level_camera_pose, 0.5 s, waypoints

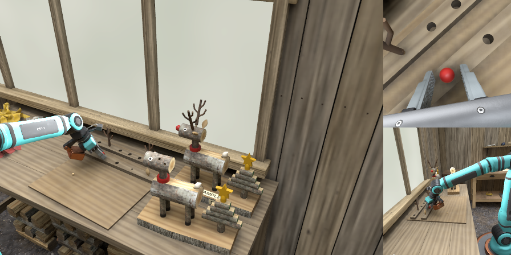R -413 884 1256, 44 87 24, 48 0 -87, 42. Base. Camera 930, 1 50 86, 100 -1 0
R397721564544587524548500413042 B500500500

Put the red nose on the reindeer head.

R397720564544587524548500413000
